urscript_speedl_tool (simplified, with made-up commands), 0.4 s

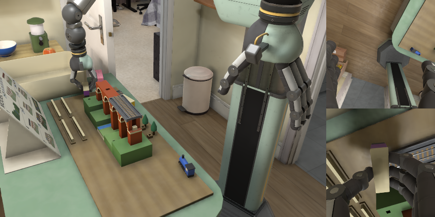R -318 646 1209, 6 100 2, 97 -6 25, 17, tips 0 -17 144, 23 18 146, 0 18 146, -23 18 146. L 181 285 492, 0 100 0, -76 0 65, 126, tips 0 76 145, 23 -74 147, 0 -74 147, -23 -74 147. Base. Camera 729, 1 53 85, 100 -2 0

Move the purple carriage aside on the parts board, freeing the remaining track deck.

right: speedl(in_tool([-0.031, -0.049, 0.024, -0.01, 0.04, -0.50]), a=5)
right: rq_move(249)
right: set_thumb([0.000, 0.000, 0.000])
right: set_index([0.000, 0.000, 0.000])
right: set_middle([0.000, 0.000, 0.000])
right: set_ring([0.000, 0.000, 0.000])
left: speedl(in_tool([0.000, 0.000, 0.000, 0.00, 0.00, 0.00]), a=5)
left: rq_move(0)
left: set_thumb([0.000, 0.000, 0.000])
left: set_index([0.000, 0.000, 0.000])
left: set_middle([0.000, 0.000, 0.000])
left: set_ring([0.000, 0.000, 0.000])
set_base([0.000, 0.000, 0.000])
